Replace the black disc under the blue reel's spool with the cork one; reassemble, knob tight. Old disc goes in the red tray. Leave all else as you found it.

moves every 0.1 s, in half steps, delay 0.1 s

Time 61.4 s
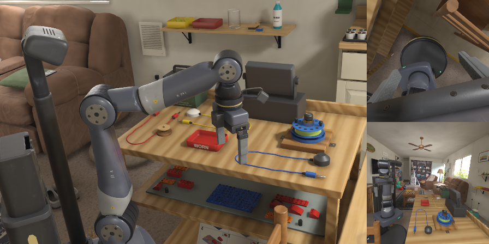C526 R520642489500600500537500407110e439606498

hold
R500498500
R500490500e500492500
R500482500e500482500
R500474500e500472500
R498466499e500464500
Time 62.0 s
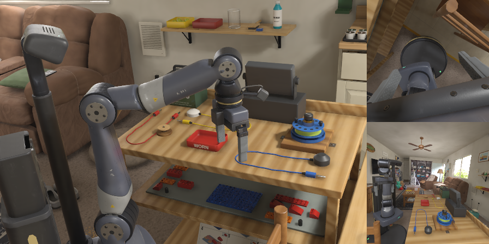C526 R520640489500600500537500407110e439604498

R498458499e500458500
R501452498e502458501
R501448498e504458500
R500454500e502458501
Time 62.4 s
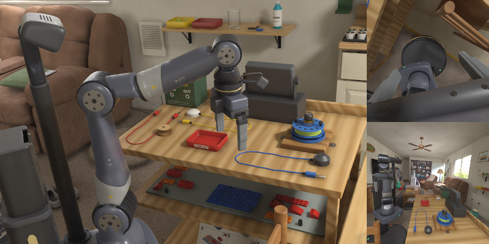C526 R520631489500600500537500407110e439596498

R500456500e500458500
R500456500e500458500
R498456499e500458500
R498460499e500458500
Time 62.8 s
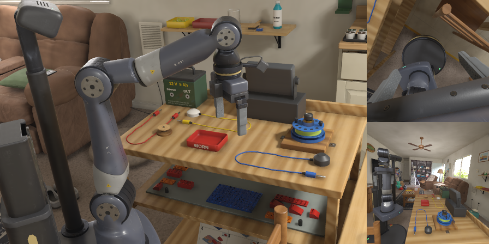C526 R520621489500600500537500407110e440587498

R500460500e500458500
R500460500e500458500
R500458500e500458500
R501458498e500458500
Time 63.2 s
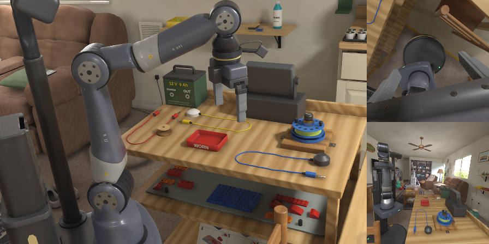C526 R520612489500600500537500407110e440578498

R501458498e500458500
R500460500e500460500
R498458499e500460500
R498458499e500460500
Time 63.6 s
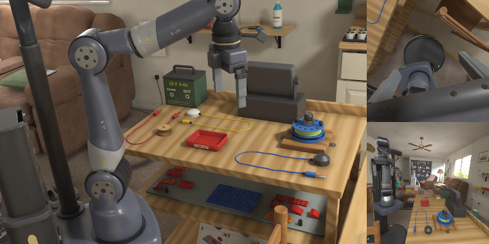C526 R520603489500600500537500407110e440569498

R500462500e500460500
R500462500e500460500
R500458500e500458500
R500458500e500458500
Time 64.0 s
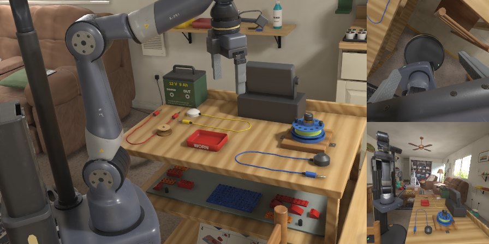C526 R520594489500600500537500407110e440560498

R500458500e500458500
R499458497e500458500
R499460497e500460500
R500458500e500460500
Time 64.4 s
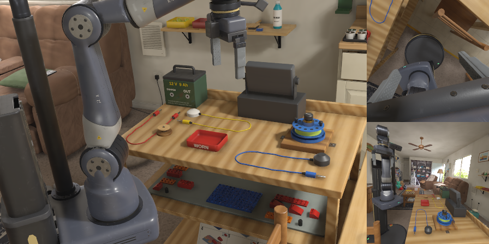C526 R520585489500600500537500407110e440551498

R500460500e500460500
R500462500e500458500
R500466500e497458501
R498472499e496460500
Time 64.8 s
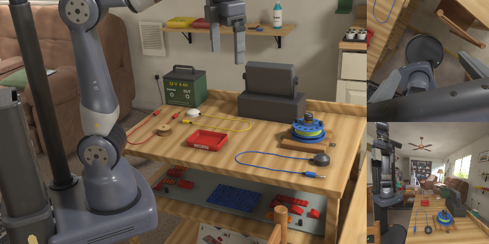C526 R520576489500600500537500407110e440542498

R498480499e497474501
Re500488500
hold
hold
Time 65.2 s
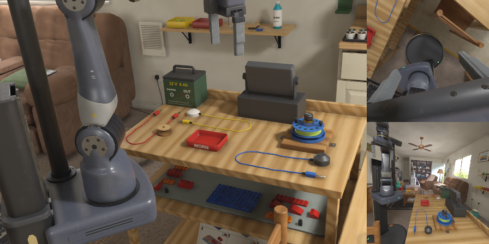C526 R520572489500600500537500407110e439536498

hold
B501499504
B505497513
B510493526
B515490539
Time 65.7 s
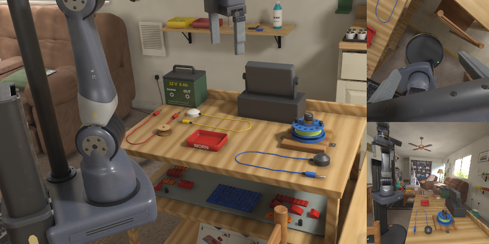C526 R520572490500600500538500408110e440536498

B519488551
B523486561
B526484568
B528483572
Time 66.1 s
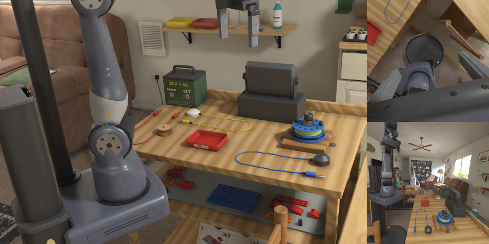C526 R529572504500600500551500414110e448536499

R500498500 B530482576
B529482576
B528483572
B525485567
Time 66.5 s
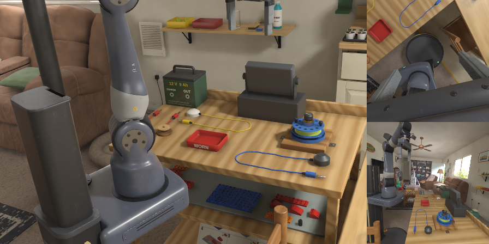C526 R539572526500600500569500428110e461536503

B523487560
B519488550
B515490539
B510493527
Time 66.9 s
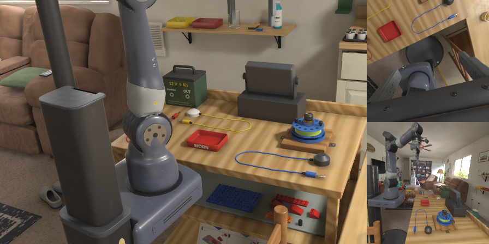C526 R542572546500600500581500442110e470536509

B505497514
hold
hold
hold
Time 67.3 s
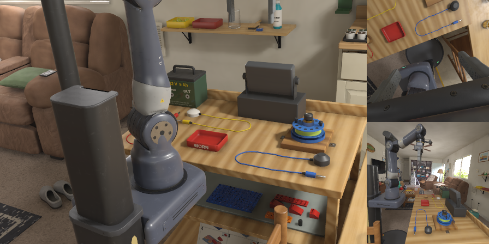C526 R543572551500600500584500446110e472536511

hold
R502504501500504500500
R513520506500522500500
R526540515500546500500
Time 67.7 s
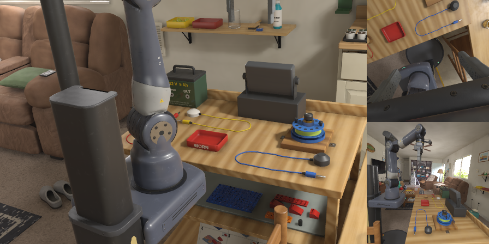C526 R542572551500600500584500445110e472536511

R538560523500568500500
R545572527500582500500
R548578529502590501500
R548578529502590501500
